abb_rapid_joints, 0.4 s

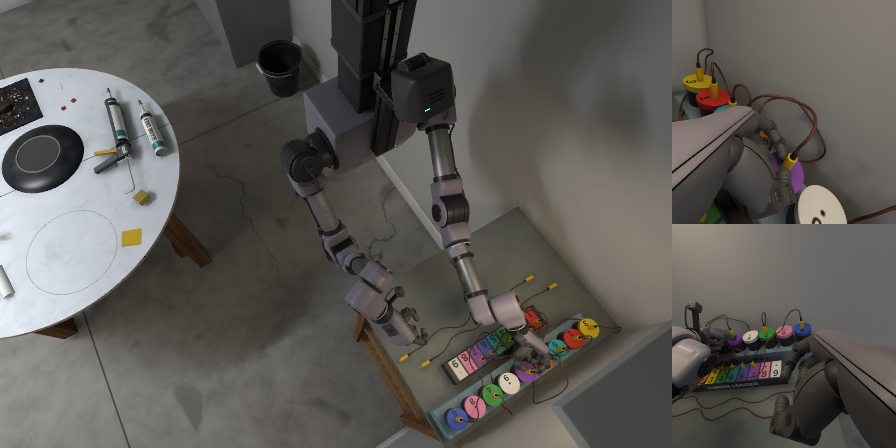R joints 29 -3 120 23 -103 47, 562 -146 205, 9 71 -70, 96 -24 -12, 9, tips 15 30 108, 22 63 109, 5 44 74, -11 40 66, -27 37 60. L joints 58 -19 30 -39 -43 107, 823 61 121, 59 -48 -65, -53 -83 14, 1, tips 15 -35 108, 22 -58 109, 5 -43 70, -11 -40 61, -27 -38 58. Torso joints 513. Base. Camera 600 -434 1367, -33 19 -92, 51 86 -1
T_ROB_R: MoveAbsJ [29.1,-3.0,119.9,22.5,-102.7,47.1], vmax, fine, tool0;
T_ROB_R: g_MoveTo 8.6;
T_ROB_R: Set_thumb [15.4,29.6,108.3];
T_ROB_R: Set_index [22.3,62.9,109.3];
T_ROB_R: Set_middle [5.0,43.6,74.2];
T_ROB_R: Set_ring [-11.3,39.7,66.2];
T_ROB_R: Set_little [-27.0,37.4,59.5];
T_ROB_L: MoveAbsJ [58.4,-18.9,30.0,-39.0,-43.2,107.1], vmax, fine, tool0;
T_ROB_L: g_MoveTo 0.8;
T_ROB_L: Set_thumb [15.0,-34.6,108.1];
T_ROB_L: Set_index [21.9,-58.0,108.6];
T_ROB_L: Set_middle [5.0,-42.9,70.3];
T_ROB_L: Set_ring [-11.4,-39.9,61.0];
T_ROB_L: Set_little [-27.2,-38.0,57.7];
Set_torso [513.0];
Set_base [0.0,0.0,0.0];

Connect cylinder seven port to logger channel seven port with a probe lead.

T_ROB_R: g_MoveTo 8.9;
T_ROB_R: Set_thumb [15.4,29.7,108.3];
T_ROB_R: Set_index [22.4,62.8,109.4];
T_ROB_R: Set_middle [5.0,43.9,74.0];
T_ROB_R: Set_ring [-11.7,40.2,65.6];
T_ROB_R: Set_little [-27.4,37.7,59.1];
T_ROB_L: MoveAbsJ [63.7,-19.1,26.1,-36.2,-48.2,104.8], vmax, fine, tool0;
T_ROB_L: g_MoveTo 8.0;
T_ROB_L: Set_thumb [15.7,-31.5,108.5];
T_ROB_L: Set_index [22.4,-64.1,110.2];
T_ROB_L: Set_middle [5.0,-43.7,73.9];
T_ROB_L: Set_ring [-11.3,-39.7,66.6];
T_ROB_L: Set_little [-26.6,-37.6,59.5];
Set_base [0.0,0.1,0.0];
